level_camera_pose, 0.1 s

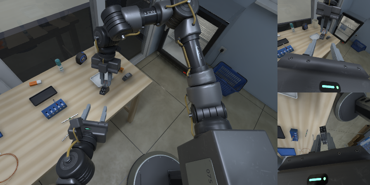R -65 563 378, -2 95 -32, 97 -6 -24, 20. L -79 508 220, 7 34 94, 100 0 -8, 48. Camera 790, 13 85 51, 99 -15 0
R484641344498595468597494476020 L480627305507534594600500492048

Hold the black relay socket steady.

R483633337497589454599495484000
